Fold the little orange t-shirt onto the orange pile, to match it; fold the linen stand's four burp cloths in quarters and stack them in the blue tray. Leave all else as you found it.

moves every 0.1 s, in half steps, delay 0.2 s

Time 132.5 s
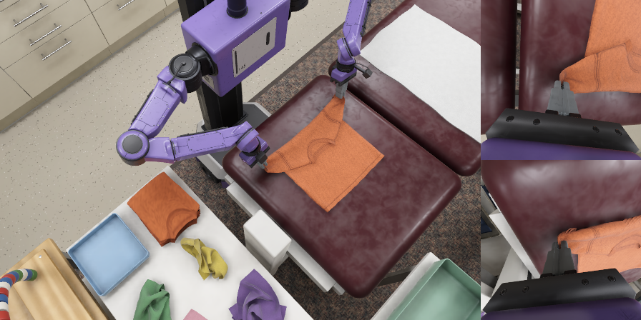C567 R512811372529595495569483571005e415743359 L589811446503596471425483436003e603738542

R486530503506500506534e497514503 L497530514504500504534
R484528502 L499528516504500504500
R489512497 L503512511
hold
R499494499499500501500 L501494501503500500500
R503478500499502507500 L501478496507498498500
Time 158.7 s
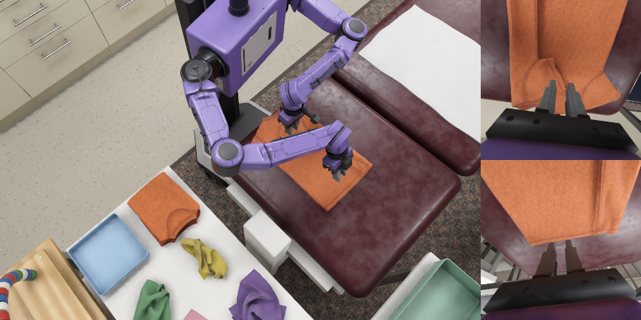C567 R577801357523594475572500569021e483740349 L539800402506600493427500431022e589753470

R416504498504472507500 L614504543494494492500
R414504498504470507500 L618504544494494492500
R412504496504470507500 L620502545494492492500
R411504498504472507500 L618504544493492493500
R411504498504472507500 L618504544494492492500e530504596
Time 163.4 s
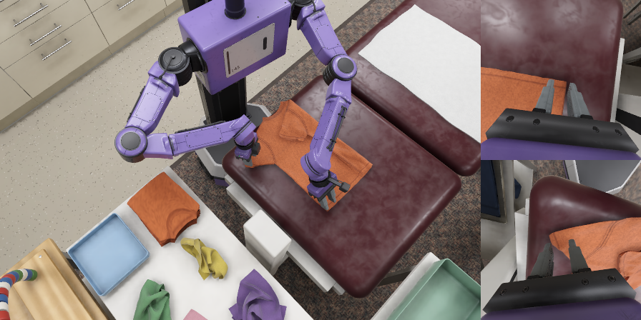C567 R499815378513599494540500592032e412746362 L568815334532589466427500432028e574757433

R500516503 L500516500
R502510504 L501510501
R502506504500500500492 L503506503500500500495
R503502506 L504504504
R503502506500500500493 L506504506500500500494
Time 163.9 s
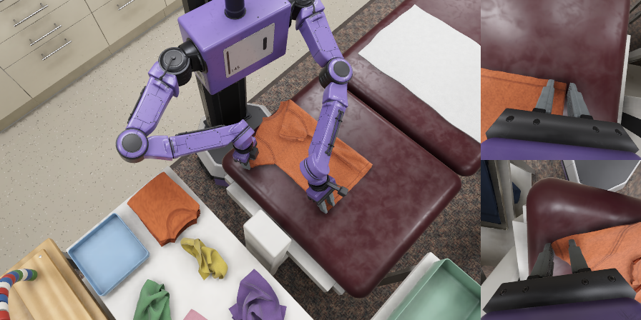C567 R499819378512599494542500591025e412747362 L568818334532588466427500432023e573759433

R504502507 L506504506
R503502506500500500494 L506504506500500500494
R504502507 L506504506
R503502506500500500494 L504504504500500500495
R503502506500500500494 L506504503500498500495
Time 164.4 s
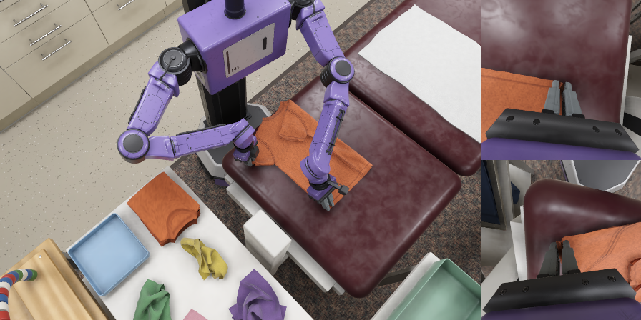C567 R499819379512599494542500591012e413747362 L569818335532588465427500432011e575759434

R502502504 L506504503
R503502503
L503504503501500501500
hold
hold
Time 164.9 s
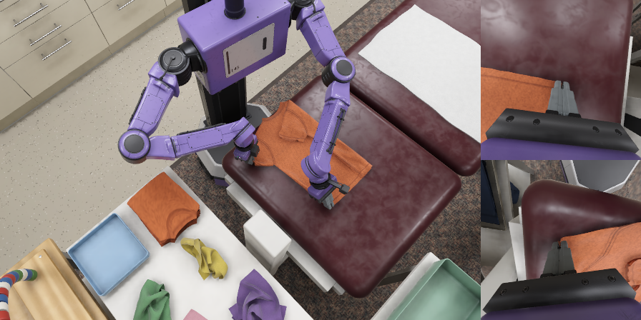C567 R500819380512599494542500591004e414747362 L570818335533588466427500431003e576759434

hold
Re497512503
Re494524506
hold
R503496503e499520504 L501502501
R512482511496500502500e517504494 L506496506497500503500
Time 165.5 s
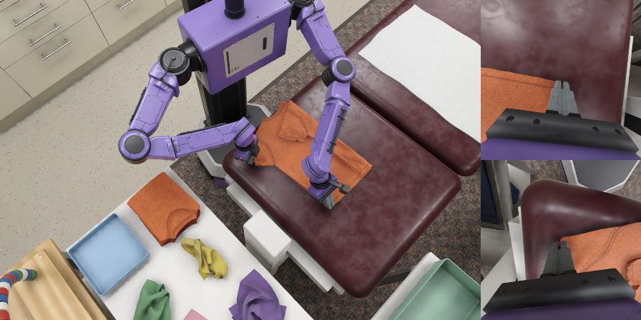C567 R500819380512599494542500591004e413750362 L570818336532588466427500432003e576759434

R522468521492502503500e536496485 L509488508496500504500
R527456526489502503500 L512482511494500506500
R530452529490504504500 L513480512494500506495
R529452528490504504500 L512480514496500504500
R530452529490504504500 L510480513494500506500
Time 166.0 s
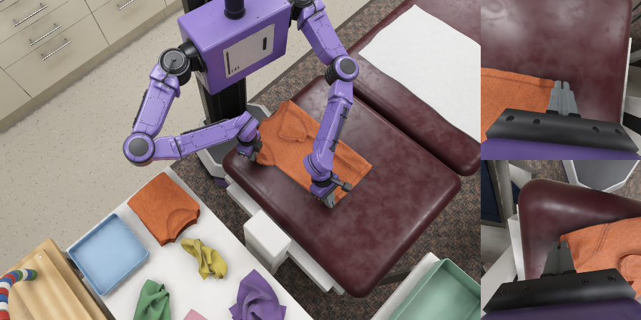C567 R503814383511599490543505590004e420749359 L571816337530588464427497432003e581759437

R532454530487504505500 L513480512493500507500
R535454533486506506500e592462488 L516482515492500509500
R536454535483506506500e597458491 L516482515492500509500
R536452535482506507500e599450498 L516482515492500509500
R536452535482506507500e603444508 L516482515493500510500
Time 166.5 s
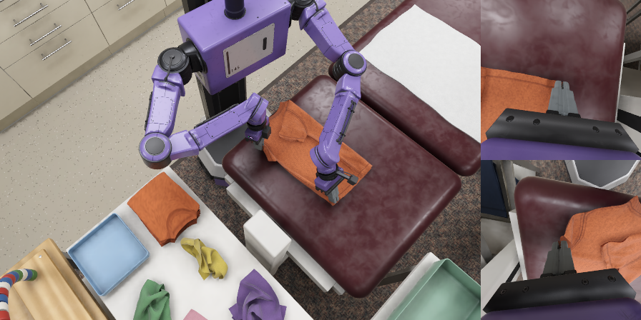C567 R510804390507598481546514588004e438741356 L574812340526588459427490432002e588759442

R536452535483506509500 L517482517493500510500
R536454535485506507500 L517482517490500510500
R536458535482506507500 L517482517490500510500
R536472535480508509500 L520488519489500512500
R538486536478508509500e603446551 L523492522489500512500
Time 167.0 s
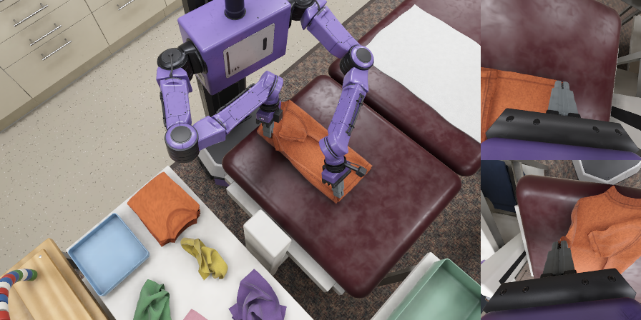C567 R518794397500595468549528583004e459728359 L578808343520587454429481433002e594760449

R539496537476508510500e603458557 L525496524488500513500
R539504540478508509500 L526500525488500513500
R539518540482506507500 L525506524490500510500
R541534542487506505500 L525512524493500507500
R542544540490504504500e575520555 L523516522494500506500
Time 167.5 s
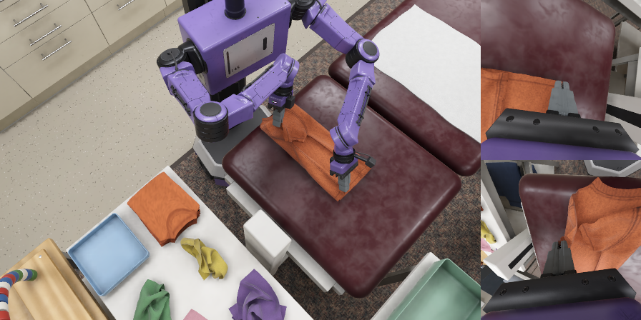C567 R526791405491588454551544574004e480718371 L583807348512584447431469435002e601764458

R542548540492504503500e569528555 L526518522494500506500
R543548541492502503500e565542554 L523518522494500506500
R543548541490502502500e561546555 L525520524494500506500
R542548543492502503500e556546557 L525518524494500506500
R541548542492504503500e552542561 L525518524494500506500
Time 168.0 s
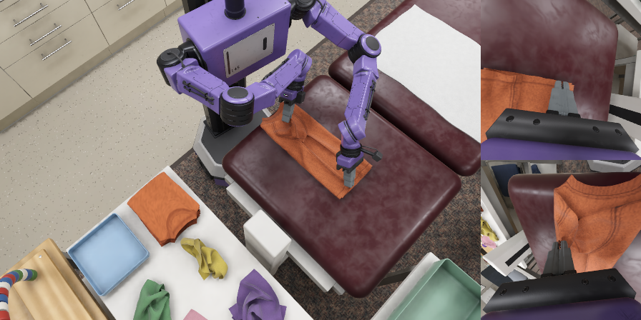C567 R535801414486584447551552568004e496724383 L588810353508582443432463436002e604767466

R542548540492502503500e550542567 L525518524496500504500
R539544537492502503500e536568549 L522516521496500504500
R526530525e520564525 L514510514
Le499510510
hold
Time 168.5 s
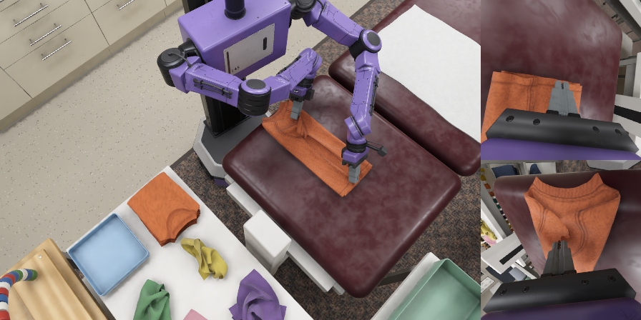C567 R544811422482579442551558563004e505735395 L593814358506580441434458438002e606769473

hold
hold
hold
hold
R504504504507500490500 L504502504
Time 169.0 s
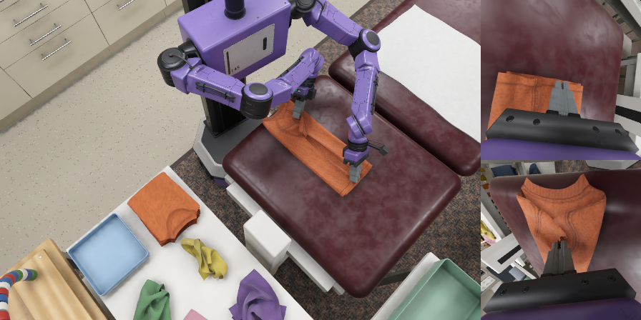C567 R545812423482579441551558563004e505738395 L594814358505580440434458438002e605770473

R509506505514500483518 L509504508500500500518
R506504500514500486500 L506504506
R500500494 L499502499
R497498492 L493500496
R498498496503500497500 L496500499
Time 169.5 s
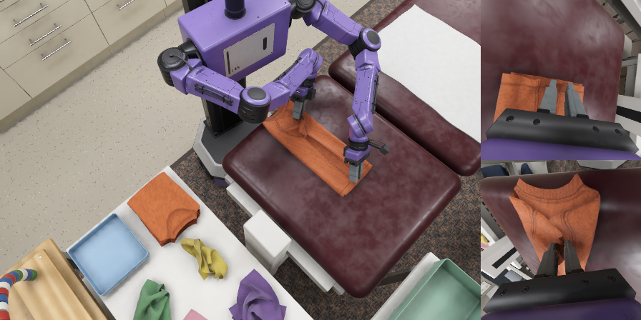C567 R546812423488584446555550566022e503739390 L595815359505580440434458438020e606770474

R506502503510502490500 L503500506507500493500
R513506510521504481500e477528467 L509500511515500484500
R519506515529506475500e468544458 L512500514521500478500
R520506514532506472500 L512502517524500475500
R522506515532506472500 L513502518524500475500
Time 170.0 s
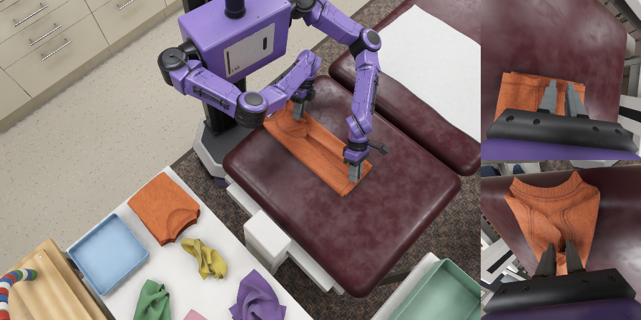C567 R547813424493588453559541569022e499743385 L595815360509583444432465436020e606768472

R522506518531504474500 L515500519522500477500
R526504522521504481500e478534482 L517500519515500484500
R527502526513502490500e502524507 L517498519
R530500529e517512522 L519498521
R529498528e520506525 L520494522503502500500
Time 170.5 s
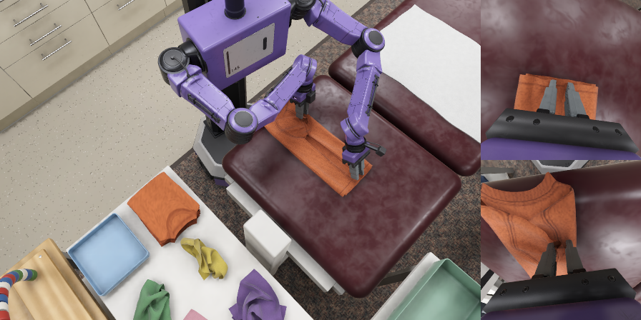C567 R552814427508596472567515573022e494751380 L598815363523587457428485432020e607763469

R509486505504494501500e499502499 L518484525508510500500
R485470478511490503500e468496464 L510470527516520501500
R468458455517486502500e446496443 L505458530518526501500
R463456448518486504500e436498439 L502456530521530501500
R462456450517484505500e435498443 L504456531523530502500
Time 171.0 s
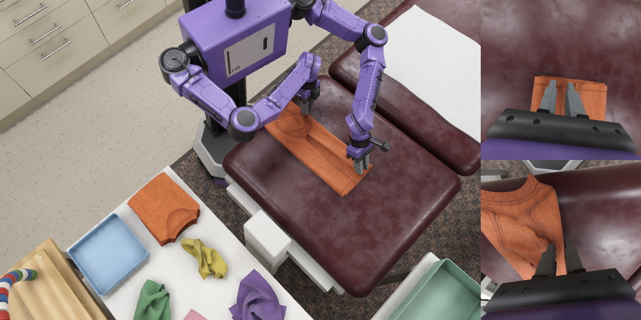C567 R554811429509597477565512575022e491751378 L602812369520590460423489437020e609759472

R462456450517484505500e434496448 L505456532524530501500
R462454450517484505500e431496451 L505456532524530501500
R464456451516486504500e437494459 L505456530521528501500
R475470465511490503500 L503468520516520501500
R487486482
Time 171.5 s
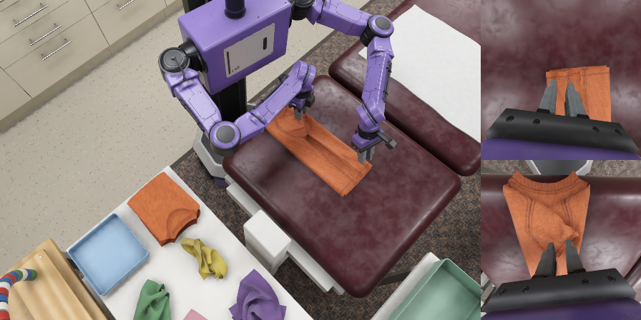C567 R546801418508599492555502583022e477751366 L602803375512595472411498454020e612751473

hold
L501500501
hold
hold
B500500505
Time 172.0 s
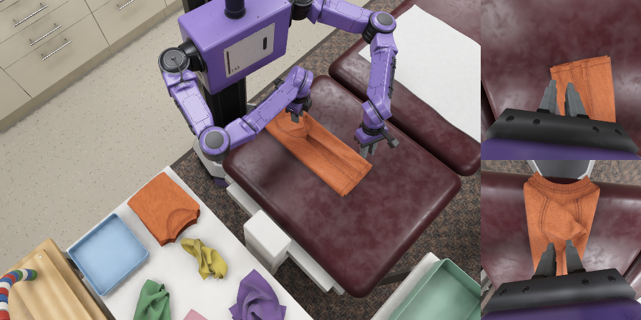C567 R544799414508600496552500585022e474750365 L603800377510597476408500460020e612749473

B500500519
L500500503 B500500538
B500500551
R502498504 L503500506 B500500553
B500500545
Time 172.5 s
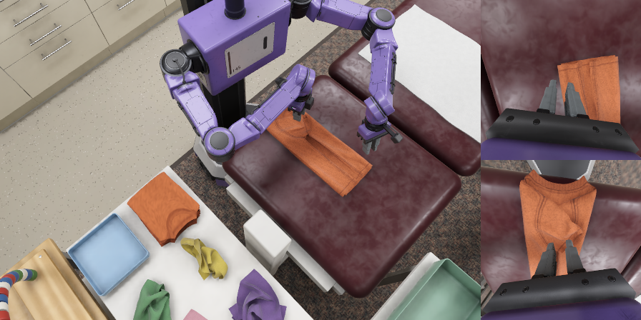C567 R548799419508600496546500589022e484750365 L610800386512597477411500454020e612749485

B500500528
hold
R498500496 L497500494
hold
hold
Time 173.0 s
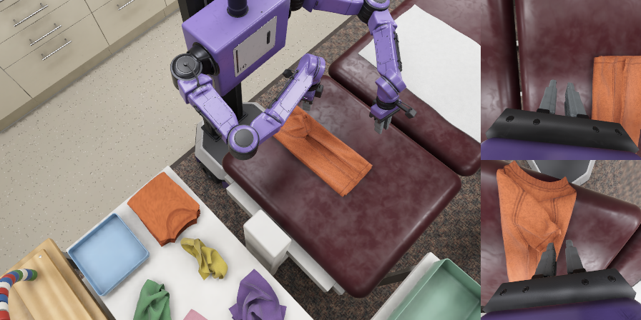C567 R554798427508600497536500593022e495750365 L619800401514597478417500444020e610749497

hold
R502500472500492500500 L496502493500514500500
R503502442500484497500 L490502485499530499500
R505502419500478497500e448524470 L488504478499540499500
R505502414500476497500e447526471 L487504476497544500500
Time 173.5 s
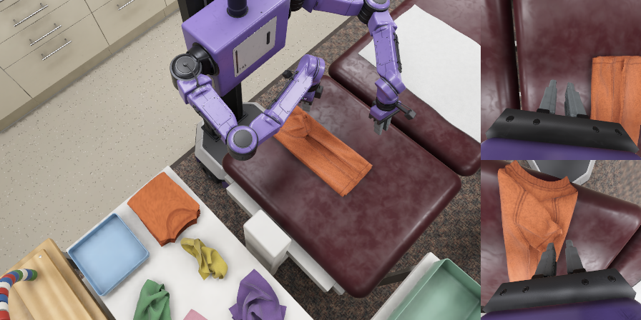C567 R554798424508600497534500594022e492751363 L619800400513597478415500448020e610749496

R505504414499476499500e447526474 L488504478497544500500
R507504415497476497500e450522477 L487504479497544500500
R507502415498476496500e450520480 L487504479497544500500
R505502414498478496500e453518483 L485504478497544500500
R505502414500478497500e456516485 L485504478497544500500
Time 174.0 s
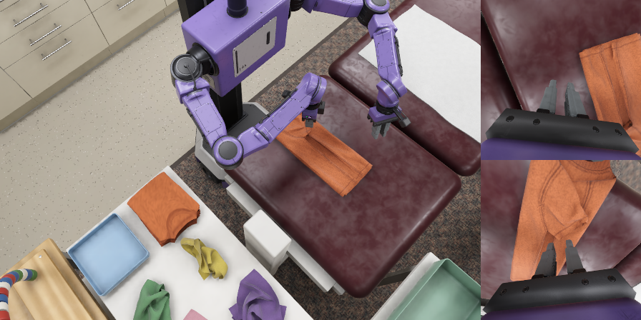C567 R556799406511599499517500599022e481756358 L616801395506596473403500478020e610750494

R504504415499478499500e462514488 L487504479499544499500
R507502415499476499500e464514491 L487504479499544499500
R508504416497476497503 L487504479497544500503
R521508423498472496500 L487508473497542500500
R535516431501466496500e502520507 L487512471497538500500
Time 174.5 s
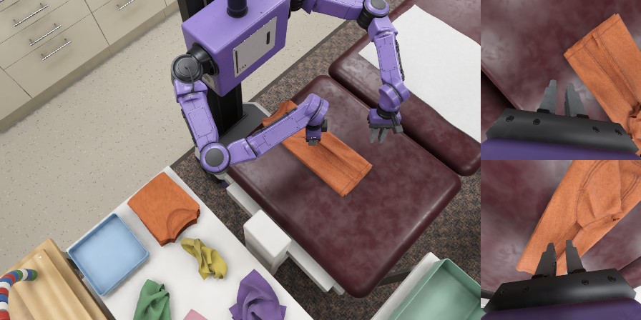C567 R557799388513599500500500600023e472759356 L613802391497596472401500510021e609750490

R548520438501462496500e517524514 L488516466499534501500
R554522441501462496504e527522518 L489518465497534503504
R554522441501462496500e534518519 L489518465497534503500
R554522441501462496500e537514522 L488516466496534502503
R554520441500460494500e544510523 L488516466497534500500
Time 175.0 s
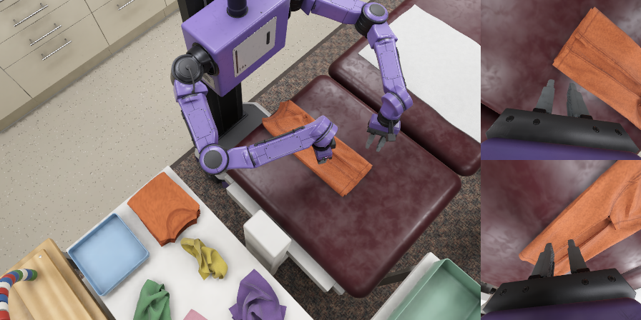C567 R565803373515599505474499597029e476763358 L610805384488595472407499538027e606751482

R554520441500460494504e547506526 L488516466497534500500
R555520442500462494500e553500529 L488516466497534500500
R555520442500462494500e560492533 L488516466496534502505
R555520442500462494500e567482537 L489516468496532502500
R550520445500464494500e569474538 L491516469496530502500
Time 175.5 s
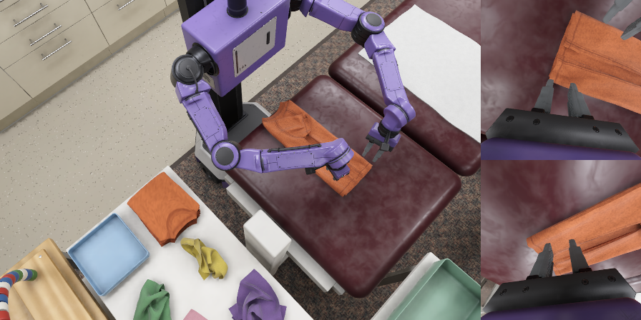C567 R576808360515598511448499585033e486764364 L607808377480595474420500560035e602752472

R535514461498474496500e554480530 L492512479499522501500
R519506480499486499503
R507500496499496499500 L497500497
hold
hold
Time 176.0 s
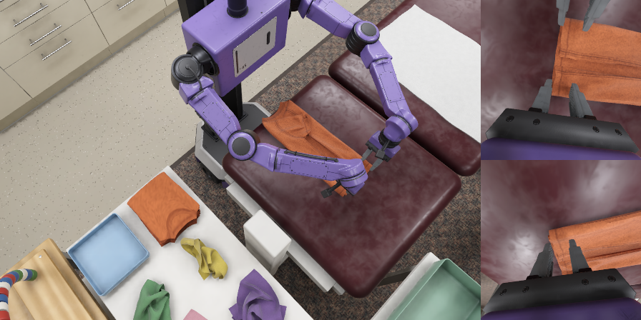C567 R584811351515598515431499573036e496760370 L606811372475594477432499573035e597752465

hold
hold
hold
hold
hold
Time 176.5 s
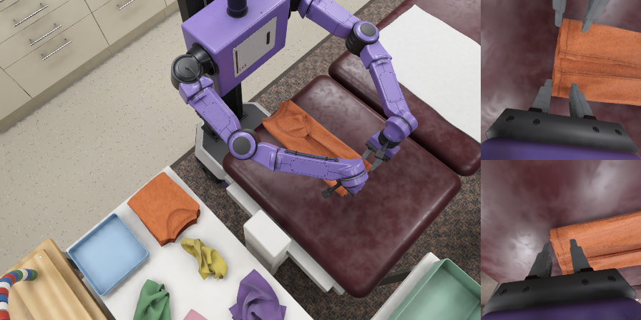C567 R584811351515598514432500573036e496760369 L606811372475594477431500573035e597752465

R507520496 L507518496
R510538493 L513536493
R511546494 L511546494
R506540494 L506540497
R500524500 L501526501
R497512503499500499492 L497510503499500499493
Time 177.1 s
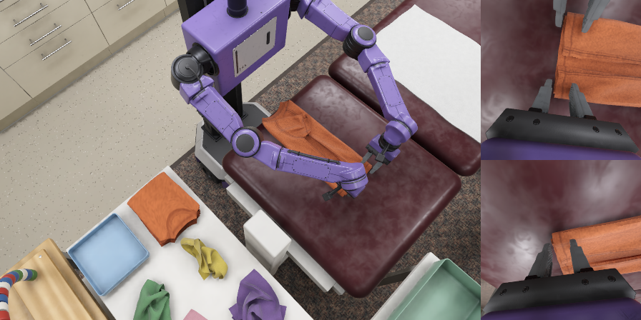C567 R586817350515598515432499573036e499761372 L607817371475594477431499573035e595754463

R494504506 L496504504
R496504504500500500490 L494504506500500500489
R496504504500500500490 L496504504
R496504504500500500493 L496504504500500500490
R494504506 L494504506500500500490
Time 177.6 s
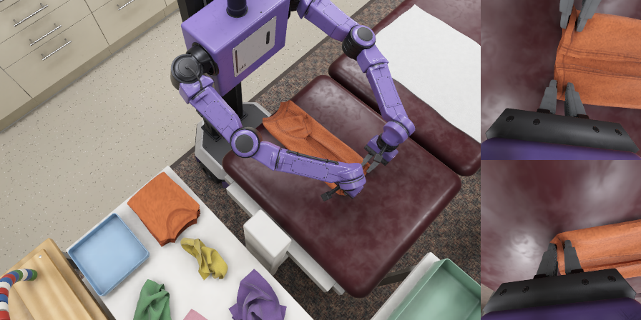C567 R585819351515598514432500573018e498762371 L607818372475594476431500573019e595755464

R494504506500500500494 L494504506500500500495
R496504504501500501494 L496504504500500500495
R496504504 L497504503
hold
R499504501500500500500
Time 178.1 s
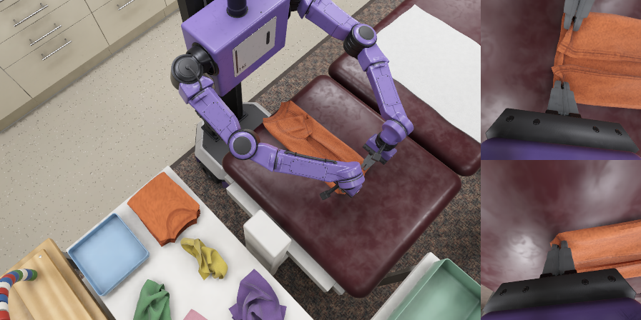C567 R584819352515598514432500573005e496763370 L606818373475594476431500573003e597755466

R500504500500500500490 L499504501500500500490
hold
hold
hold
R506496494503500503518 L504498496506500503519
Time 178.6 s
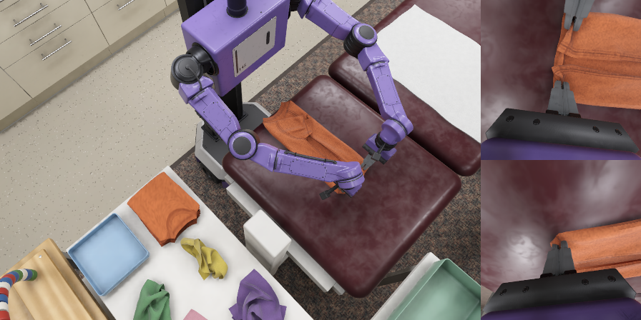C567 R584819352515598514432500573005e496763370 L606818373475594476431501573003e597756466

R508492491507500507529 L508494491509500505530
R510488490509500508500 L510490490509500508500
R507488493507500507511 L508488491507500507511
R504488496504500504500 L504488496506500506500
R503490497504500504500 L503490497504500504500
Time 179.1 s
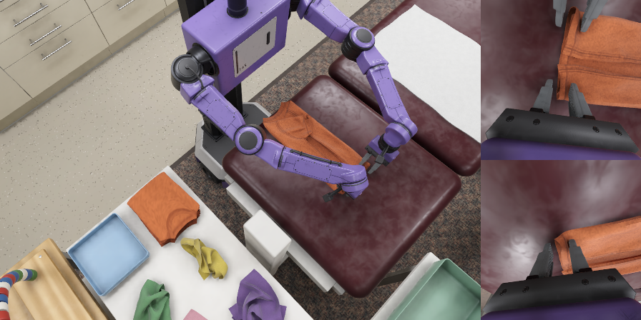C567 R585817351511598519432494573045e502758375 L607817371472594480432495573044e592754460

R503500497 L503498497503500503500
R501508499 L501508499
R500514500 L500514500
R500516500 L500516500
hold
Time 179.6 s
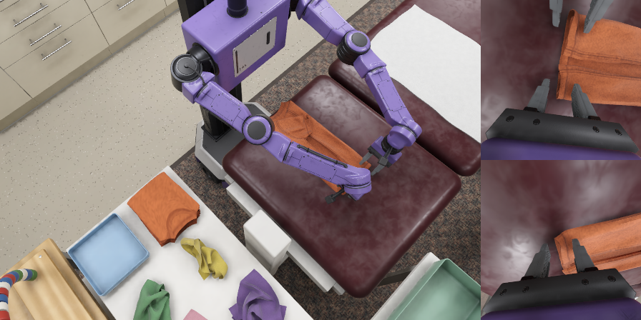C567 R586817350510597521432491573045e507754379 L607817371469594482432491573044e589753456

L500506500
hold
hold
hold
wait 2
L501502501
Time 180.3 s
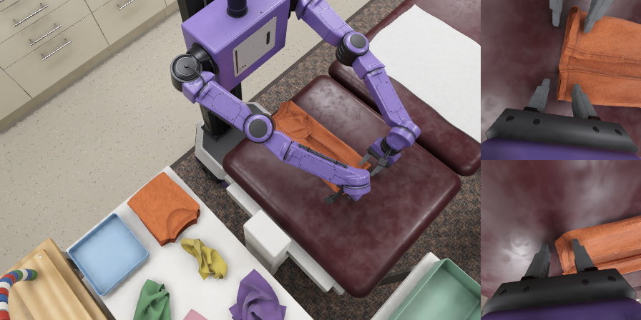C567 R586819350510597521432491573045e508754380 L607818371470594482432492573044e588753455

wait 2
R499502501 L497502503
R496502504500500500492 L496502504500500500492
R493502507 L493504507
R492502509500500500486 L492504509501500501489
R492502509 L492504509
R493502507500500500491 L493504507501500501492
R493502507 L493504507
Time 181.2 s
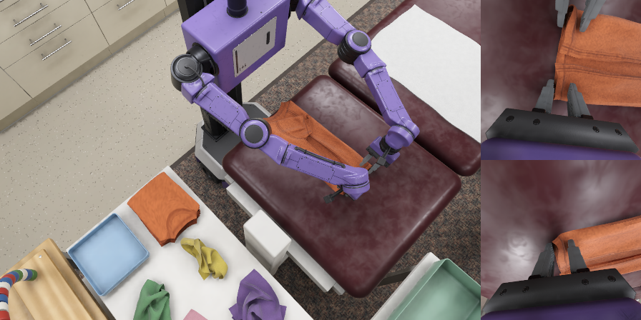C567 R585819352510597520432492573029e503758376 L607818372470594482432492573028e591754458

R493504507500500500493 L493504507500500500492
R493504507e490518493 L492504509
R494504506501500501493 L493506507500500500494
R493504504501500501493 L494506506500500500494
L496506504
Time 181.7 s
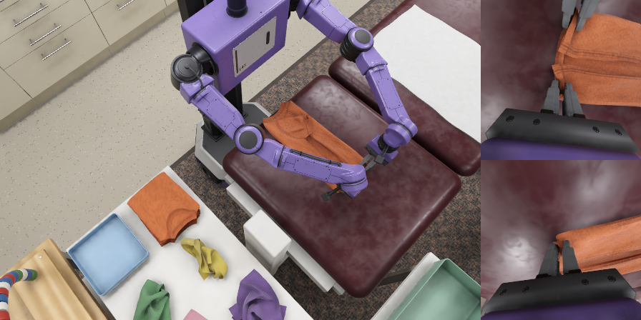C567 R583819353510597520432492573006e500761374 L605818374470594482432491573006e594754461

R496506502
hold
R500506500500500500490
hold
hold
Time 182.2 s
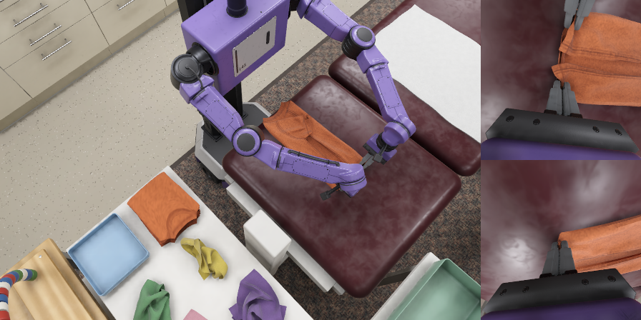C567 R582819354510597520432491572005e499762373 L604818374470594482432492573006e595755463

R494492503 L494494503
R490478507 L490480507
R487464510 L488468513500500500490
R483456515 L485456516
R475448523499500499500 L475448526
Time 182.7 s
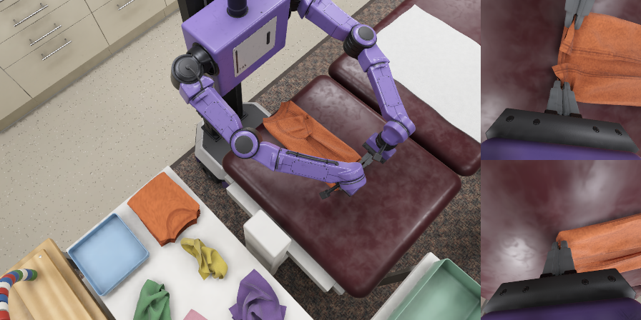C567 R581816355510597520432492573005e496762371 L603816375470594482432492573004e597754465

R464442535e450510466 L464442535499500499500
R457440542497500497500e444510463 L457438542497500497500
R453436546497500497500e445504464 L456436546496500496500
R453436546497500497500e448494467 L454434548496500496500
R453436546497500497500e454488470 L454434548
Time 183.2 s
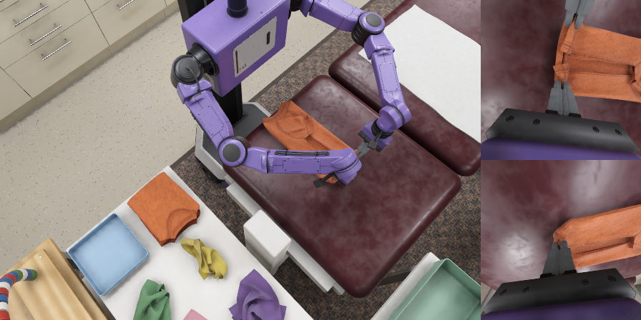C567 R574804362512598518432495573005e486763363 L596804383472594481431494573004e604750477

R454436545497500497500e460482473 L453436546497500497500
R454436545497500497500e463480475 L453436546497502497500
R454434545497500497500 L454436545497502497500
R456438543497500497500 L457438542497500497500
R470456532 L468458530499500499500e506492522
